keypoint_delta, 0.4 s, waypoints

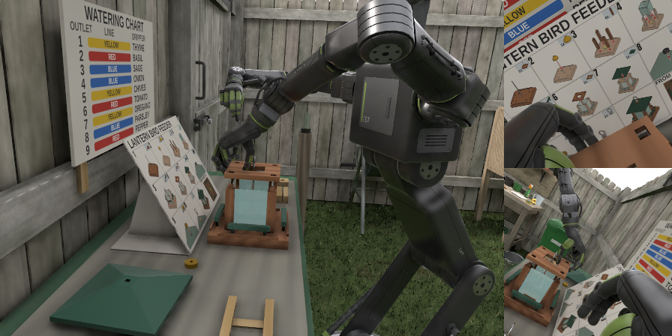R -45 178 1342, 6 88 -48, -12 -47 -88, 26, tips 15 26 124, 24 67 125, 6 67 125, -10 40 66, -21 39 60. L -34 264 967, 1 99 16, 100 0 -7, 34, tips 15 -21 124, 24 -70 125, 7 -71 125, -10 -42 56, -22 -42 51. Base. Camera 1271, 1 26 97, 100 -4 0

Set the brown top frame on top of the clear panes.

R500500499t500499500i500501500m500500500r500500500l500500500 L499500499486500499515500497t503473493i497514497m500513496r500500500l500500500 B500499500
